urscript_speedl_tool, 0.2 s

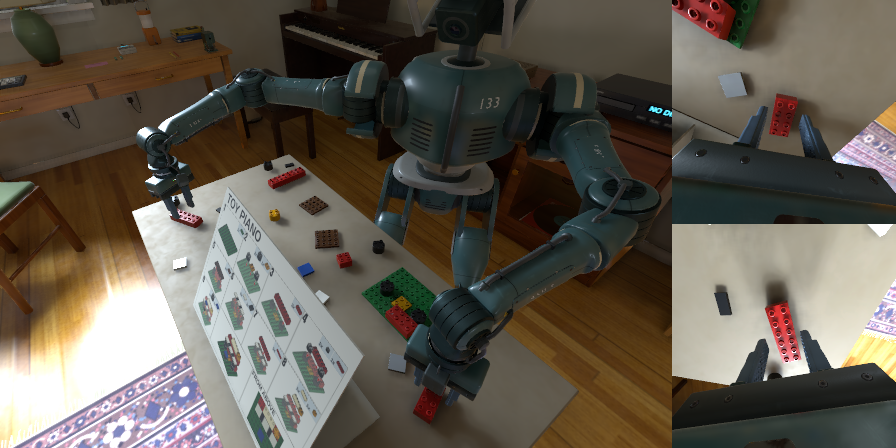R -457 586 744, 0 100 0, -46 0 -89, 45. L 147 590 241, 1 100 0, 81 0 -59, 45. Base. Camera 633, -2 66 75, 100 4 0

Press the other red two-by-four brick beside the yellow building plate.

speedl(in_tool([-0.004, -0.002, 0.007, 0.00, 0.00, 0.02]), a=5) # right
rq_move(150) # right
speedl(in_tool([0.000, 0.000, 0.000, 0.00, 0.00, 0.00]), a=5) # left
rq_move(150) # left
set_base([0.000, 0.000, 0.00])
